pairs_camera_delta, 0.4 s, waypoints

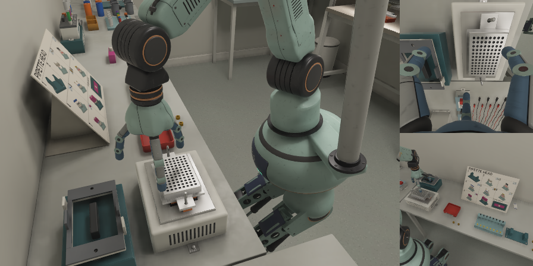R -99 58 637, -1 81 59, 98 13 -16, 141, tips 0 -78 146, 68 39 146, -68 39 146. Base. Camera 587, 0 -81 -59

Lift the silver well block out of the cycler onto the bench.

position x=+62 y=-4 z=+28 rotation rx=+0.2 ry=-22.4 rz=-16.6 grip=+1 thumb thumb_x=+0 thumb_y=+0 thumb_z=+1 index index_x=-1 index_y=-1 index_z=+0 middle middle_x=+0 middle_y=+0 middle_z=+0 | base forward=-1 left=+0 turn_left=+0.0
